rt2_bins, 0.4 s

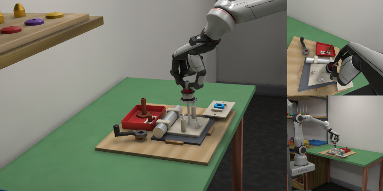R 587 -4 163, 3 -1 -100, 94 -33 3, 3, tips 24 48 154, 27 80 157, 9 64 89, -14 60 80, -31 59 72. Base. Camera -66 1254 659, 52 -78 -34, -84 -53 -6

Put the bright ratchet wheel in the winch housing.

0 128 128 124 128 128 128 255 128 128 128 128 128 128 128 128 128 128 128 128 128 128 128 128 128 128
